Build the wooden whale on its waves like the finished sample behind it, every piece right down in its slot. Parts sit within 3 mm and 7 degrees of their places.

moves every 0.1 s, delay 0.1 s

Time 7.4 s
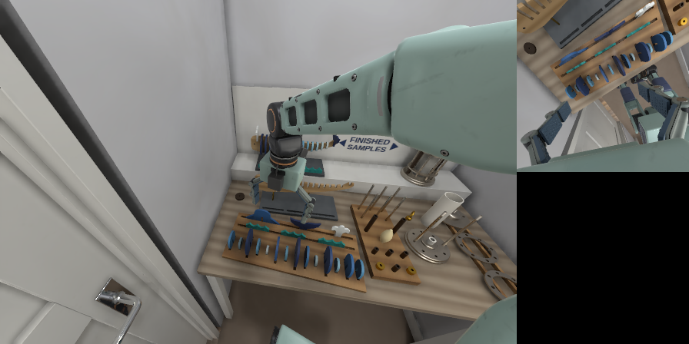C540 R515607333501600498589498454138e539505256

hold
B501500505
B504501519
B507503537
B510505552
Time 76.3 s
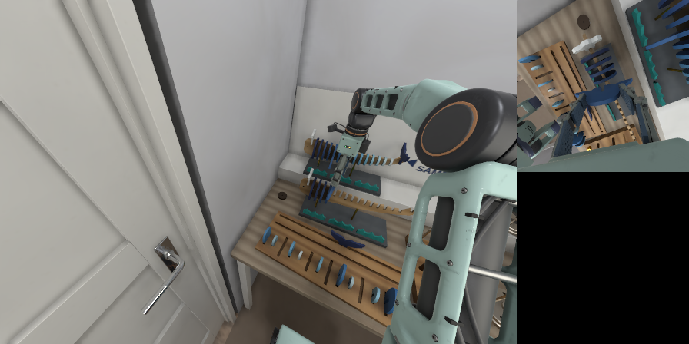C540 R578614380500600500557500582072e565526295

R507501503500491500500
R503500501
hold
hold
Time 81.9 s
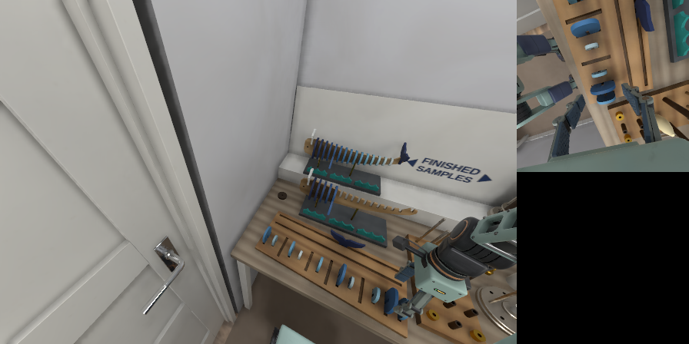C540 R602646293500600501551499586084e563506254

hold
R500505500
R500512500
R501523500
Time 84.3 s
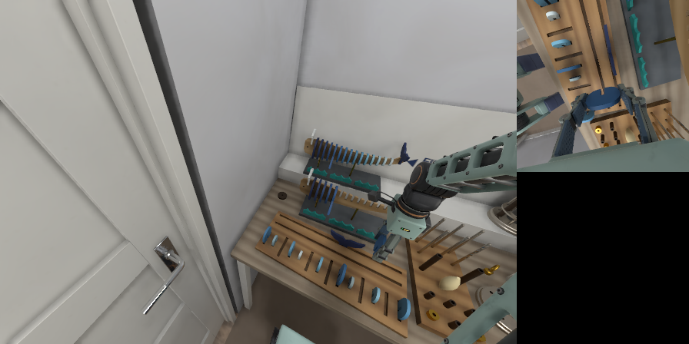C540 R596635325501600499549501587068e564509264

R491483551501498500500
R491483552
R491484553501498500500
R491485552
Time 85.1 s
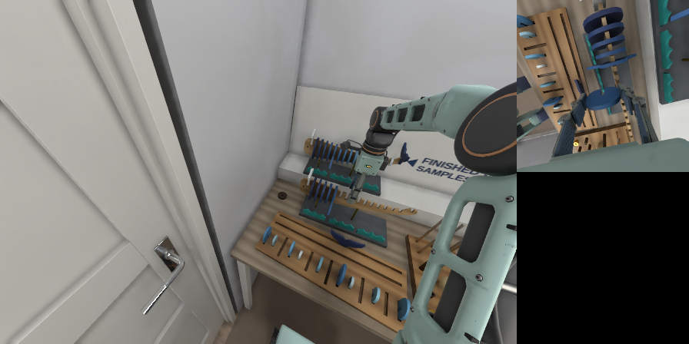C540 R588622369500600499545501589068e568521287

R495498527
R498500513
R500500505
R501500501501500500500
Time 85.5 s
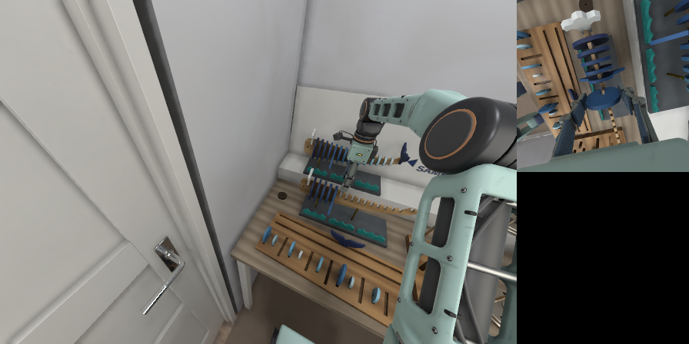C540 R586621379501600499545501590068e568529296

hold
hold
R500503499501500500500
R500507499502500500500
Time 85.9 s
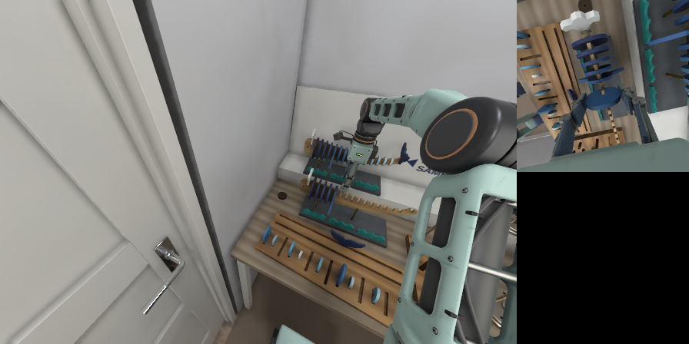C540 R586621380501600500544500590068e568528296

R500513499
R500517500
R500519500
R500519500
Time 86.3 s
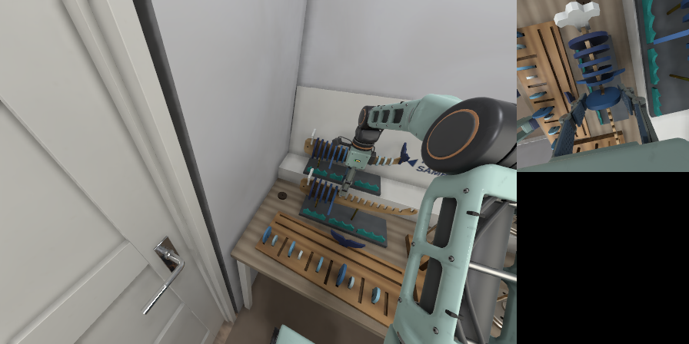C540 R586627379501600501544499590068e569529296

R500519500
R500519500
R500519500
R500520500
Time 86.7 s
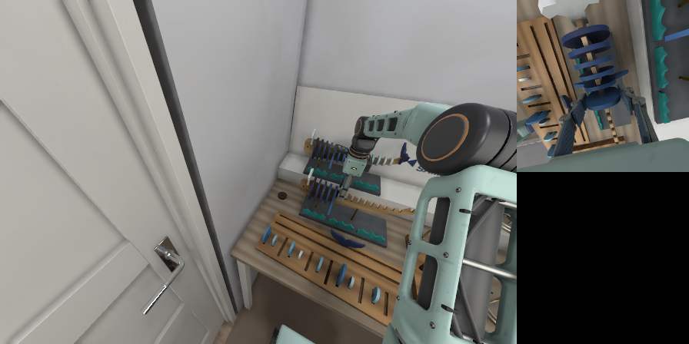C540 R586635379501600501545499590068e570531298

R500517500
R500515500
R500510500
hold
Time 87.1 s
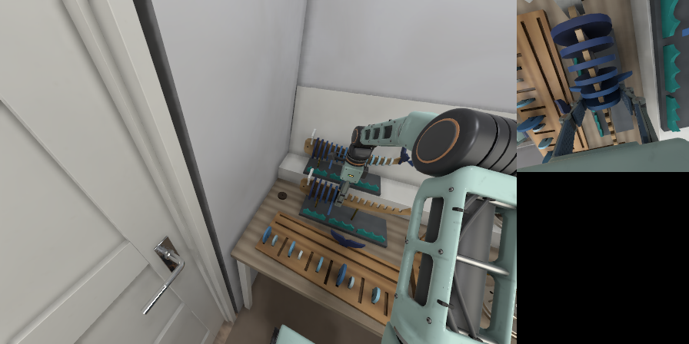C540 R586642379501600501544499590068e571533300

hold
R500501500500500501512
hold
hold
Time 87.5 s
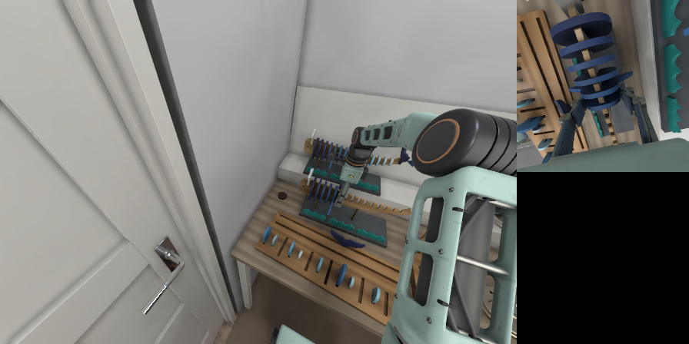C540 R586642379500600501544499590072e571533300

hold
R500497500
R500489500
R499477499
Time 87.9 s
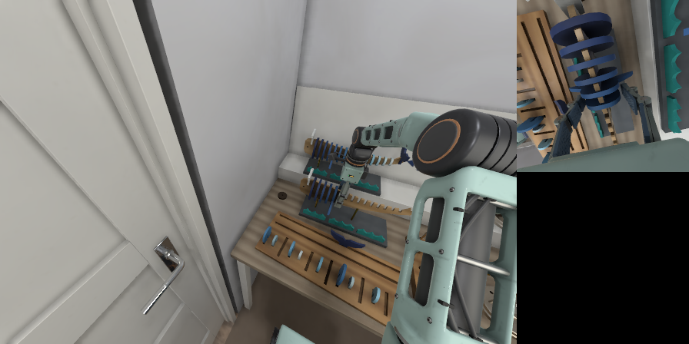C540 R586642379500600501544499590080e571534300

R499464496
R497460487
R494467472500501500500
R491481459
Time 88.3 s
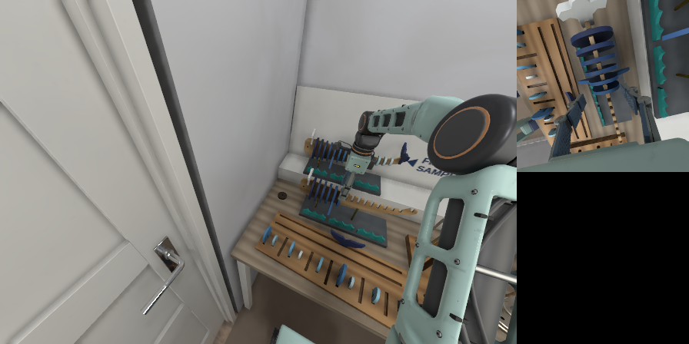C540 R585627375500600502545498590080e569527294

R489496452499502500500
R488508448
R488515448499502500500
R489518448499502500500
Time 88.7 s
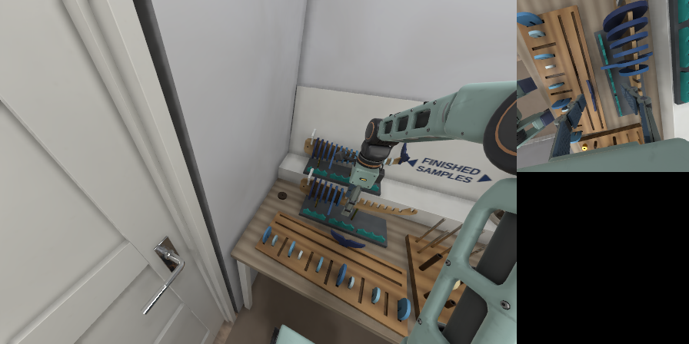C540 R581626354500600502547498588080e564515279

R489520449
R489521450498502500500
R489522451
R489523451499502501500
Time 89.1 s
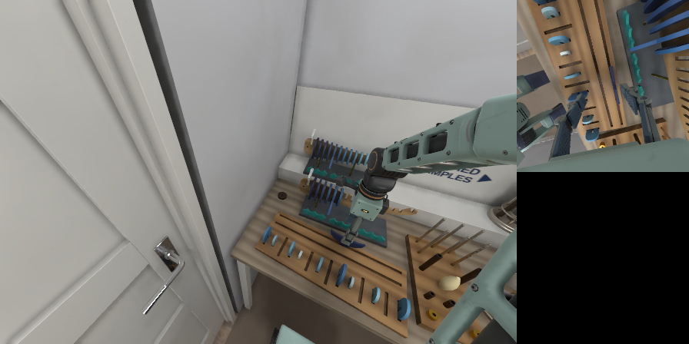C540 R576635333501600501549499587080e559509267

R489523453
R490521459499501500500
R494518471
R497512485499501500500
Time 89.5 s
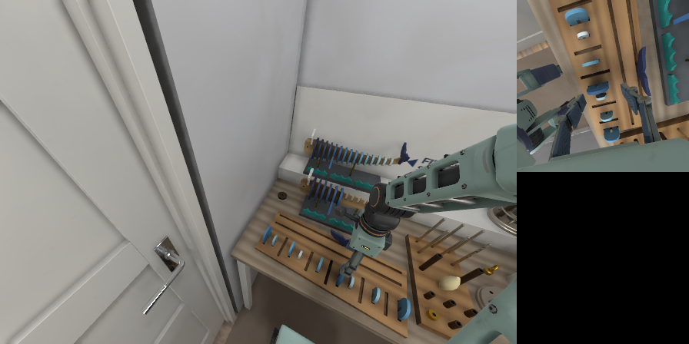C540 R572645314500600501551499586080e556506260

R499506494
hold
hold
R500506500
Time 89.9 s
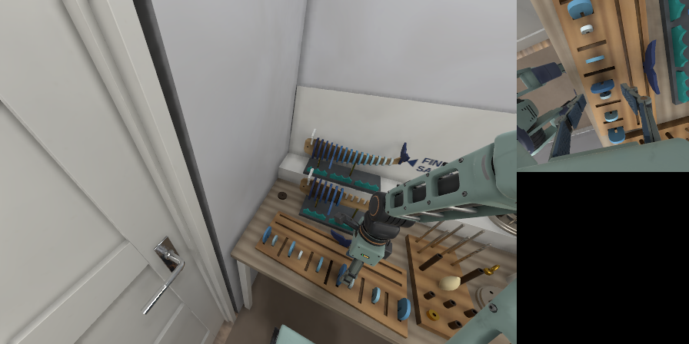C540 R571647311500600500551500586080e556506260

R499514500
R499526500
R499533501
R499530501
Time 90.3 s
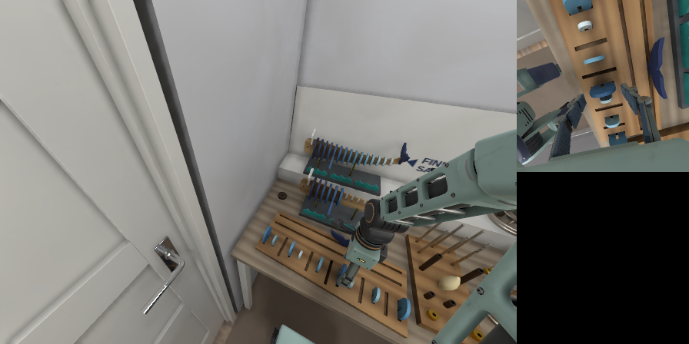C540 R571655311500600500552500586080e559508265

R500520500500500500478
R500511499
R500504500
hold
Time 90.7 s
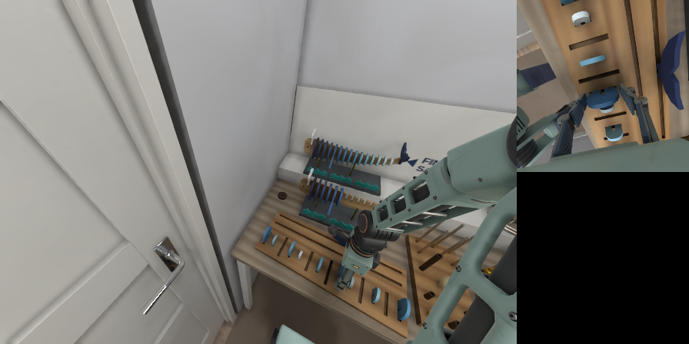C540 R571663311500600500551500586067e563513275

hold
hold
R500497500500500500492
R500491501
R501483502
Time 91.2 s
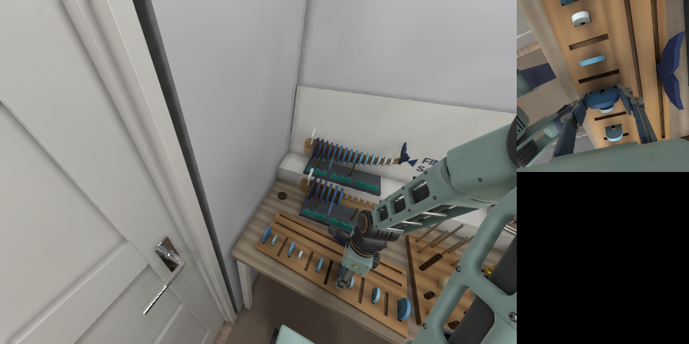C540 R571662311500600500551500586064e563513274

R503471508500499500500
R505462516
R508460525
R510463534500499500500
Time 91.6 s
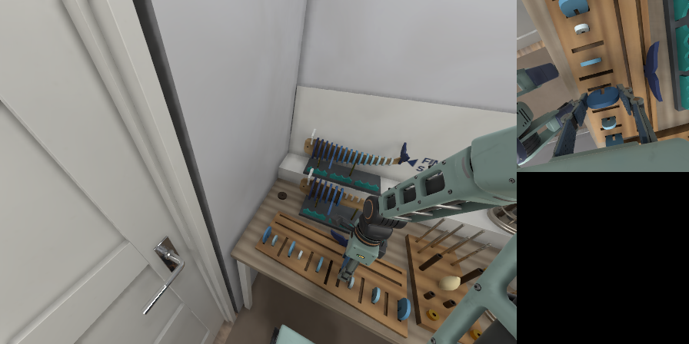C540 R572651315500600500551500586064e559509266

R512468541500498500500
R514473543
R515477545500499500500e507508520
R515479547500498500500e508510524
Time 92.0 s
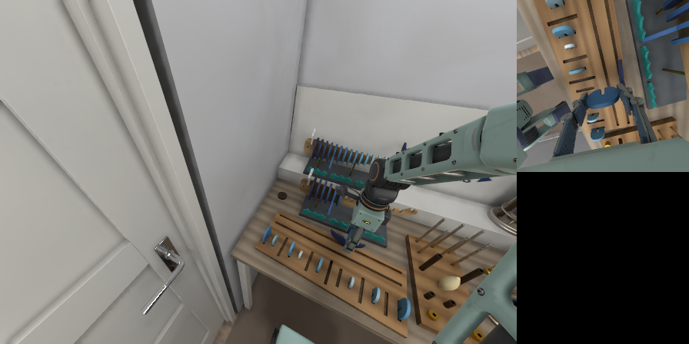C540 R577636331500600500549500587064e560509266

R515482548
R516483548501498500500
R515484548501498500500
R515484548
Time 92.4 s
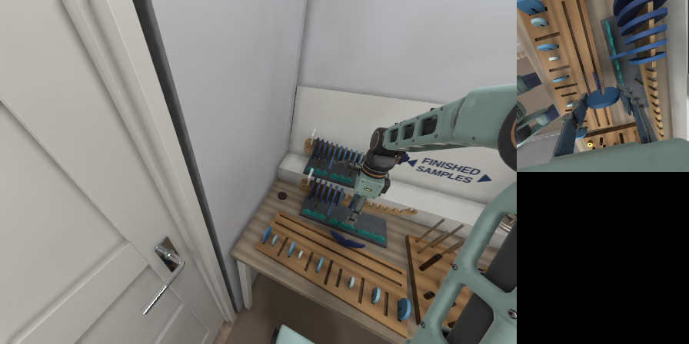C540 R584628351500600499547501588064e564514277

R515486548501499499500
R514488545501498499500
R510494533
R507499521
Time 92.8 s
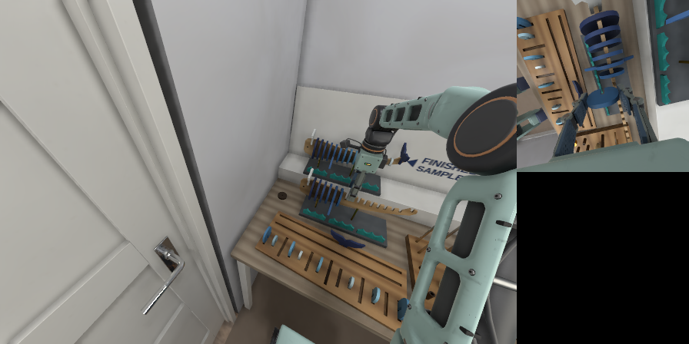C540 R590622371500600499545501589064e569524291

R504501509501500500500
R501500503
hold
hold
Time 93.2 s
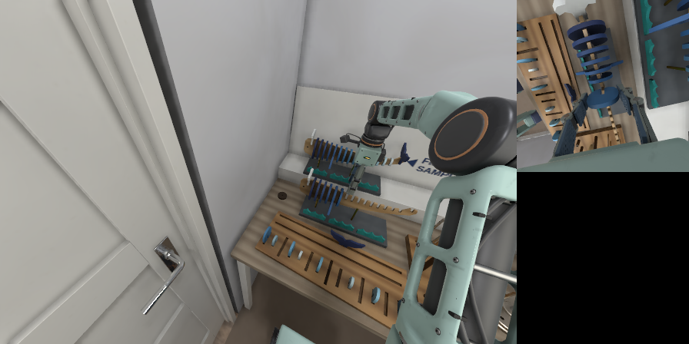C540 R591622377500600499544500590064e570528295

R500505499
R500511499501500501500
R500515499
R500517499
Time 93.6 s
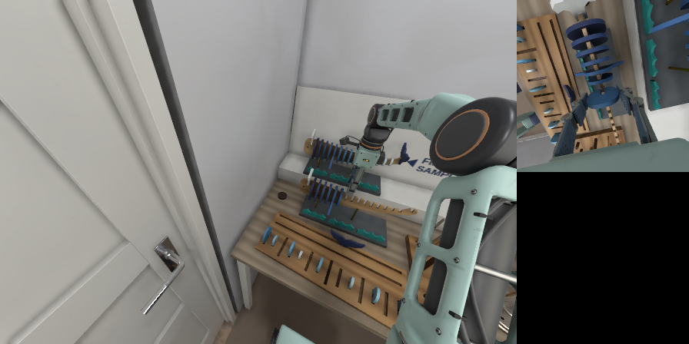C540 R591625377500600500544500590064e571528295

R500518500
R500518500
R500517500
R500517500
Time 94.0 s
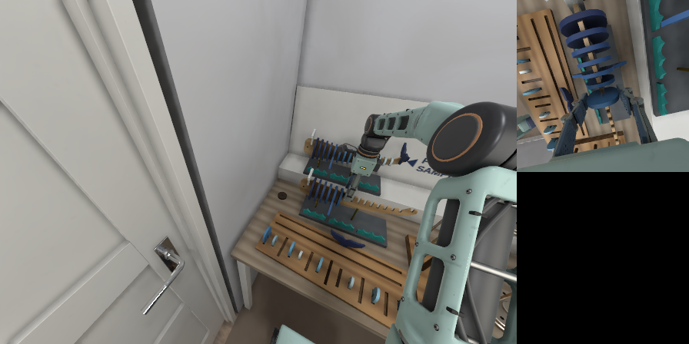C540 R591632377499600500544500590064e572530296

R500517500
R500517500
R500515500
R500513500
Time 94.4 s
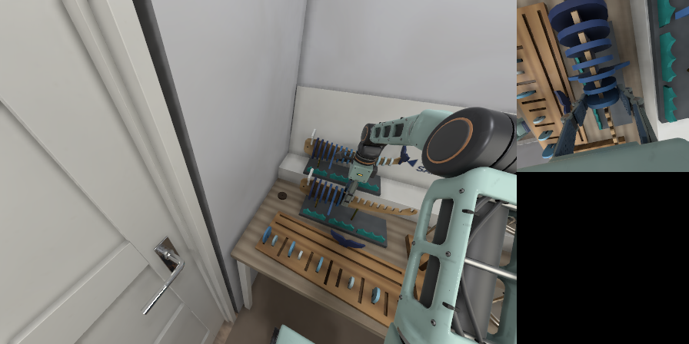C540 R591640377499600500544500590064e573532298

R500508500
hold
hold
R500500500
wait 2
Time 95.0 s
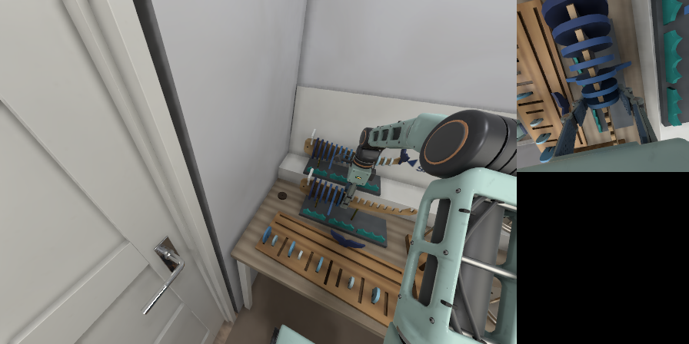C540 R591642377500600500544500590064e573533299

hold
R500500500500500500512
hold
hold
hold
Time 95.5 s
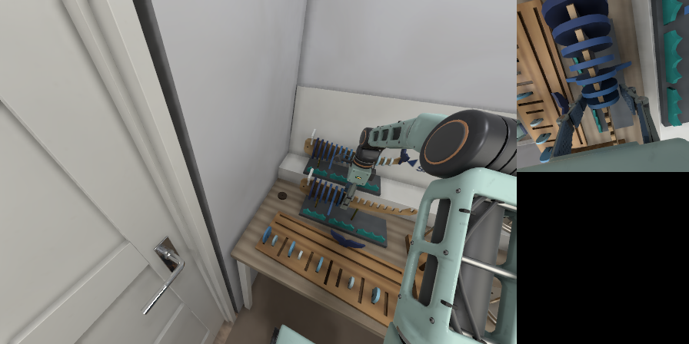C540 R591642377499600500544500590076e573533299

R500498500
R500491500
R499480500
R496467499
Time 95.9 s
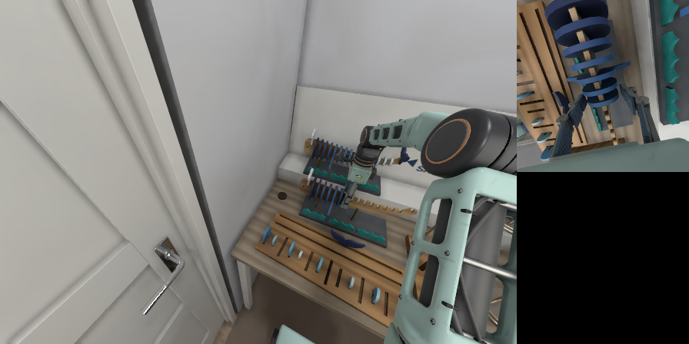C540 R591640377500600500544500590076e573533299

R489461496
R476466492
R463477488499501500500
R455489485
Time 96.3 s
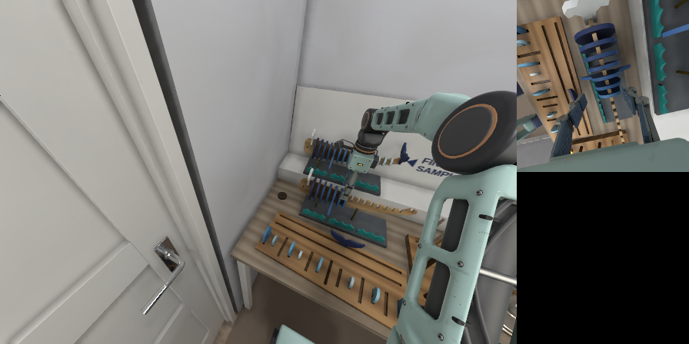C540 R584625374500600501545500590076e569526293

R453499484499501500500
R451506483500502500500
R451510483
R451512483499501500500
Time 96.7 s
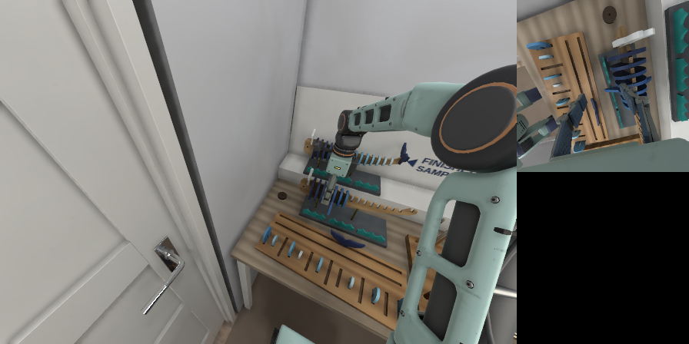C540 R563625367500600500547500588076e560519287

R453514484499501500500
R454515485500502501500
R453516484
R454517484500501500500
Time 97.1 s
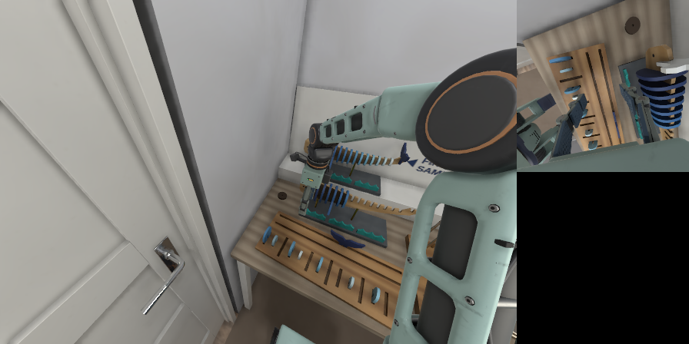C540 R543631360500600501549500587076e552516284

R454518485499501500500
R453518485
R455520485500501500500
R458522485
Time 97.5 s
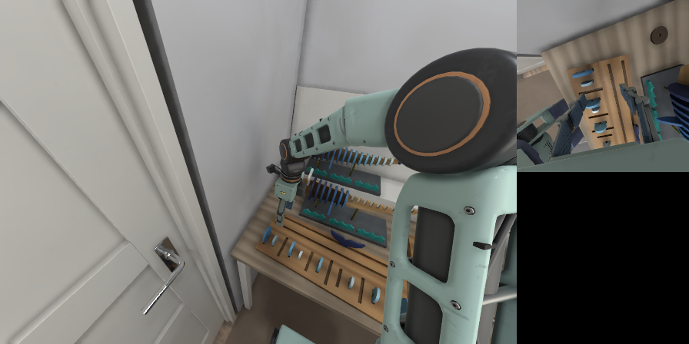C540 R523639353500600500550500587076e545516285

R464522488500501501500
R478517493500501501500
R489513496
hold
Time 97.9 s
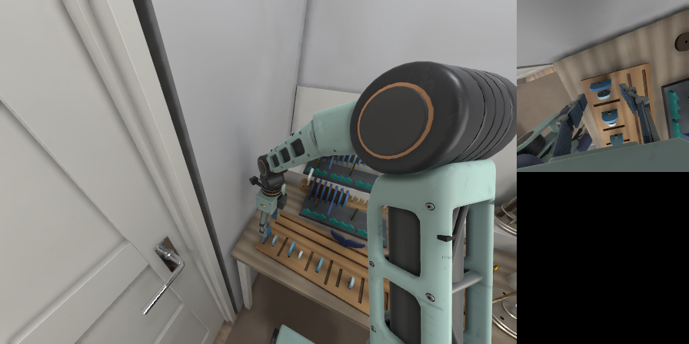C540 R510648349500600500551500586076e538518289

hold
R500500500
hold
R500502500
